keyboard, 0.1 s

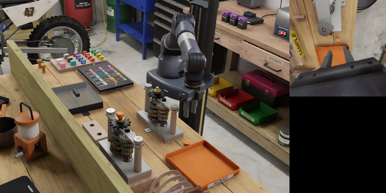R 206 795 1300, 0 100 1, 70 0 71, 37. Base. Camera 959, 1 49 87, 100 -3 0

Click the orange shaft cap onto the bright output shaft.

> f23
